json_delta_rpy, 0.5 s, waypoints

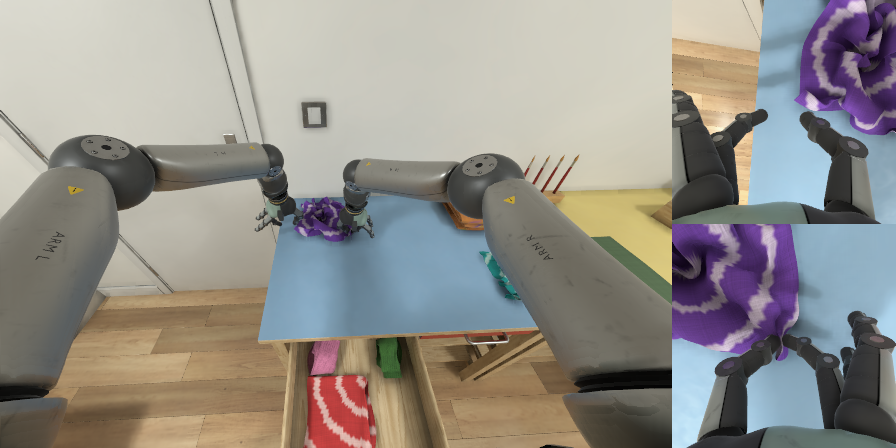R 726 -73 819, 29 0 -96, 0 -100 0, 0, tips 0 -13 145, 23 77 145, 0 4 147, -23 78 145. L 730 158 860, 29 1 -96, 9 -100 1, 37, tips 0 28 145, 23 -101 131, 0 -27 146, -23 -101 131. Base. Camera 139 -1 1410, 72 -2 -69, -3 -100 0

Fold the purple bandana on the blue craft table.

{"right": {"position": {"x": 0.7, "y": 0.0, "z": -0.6}, "rotation": {"roll": 0.1, "pitch": 0.5, "yaw": 0.0}, "thumb": {"thumb_x": 0.0, "thumb_y": 16.2, "thumb_z": -7.2}, "index": {"index_x": 0.0, "index_y": -0.7, "index_z": -0.2}, "middle": {"middle_x": 0.0, "middle_y": -22.4, "middle_z": -13.2}}, "left": {"position": {"x": 4.9, "y": -14.0, "z": -4.1}, "rotation": {"roll": -1.4, "pitch": 0.0, "yaw": 19.8}, "grip": 0.32, "thumb": {"thumb_x": 0.0, "thumb_y": 1.3, "thumb_z": -0.1}, "index": {"index_x": 0.0, "index_y": -2.4, "index_z": -2.6}, "middle": {"middle_x": 0.0, "middle_y": -0.9, "middle_z": -0.1}, "ring": {"ring_x": 0.0, "ring_y": -2.2, "ring_z": -2.2}}, "base": {"forward": -0.1, "left": -0.1, "turn_left": 0.0}}
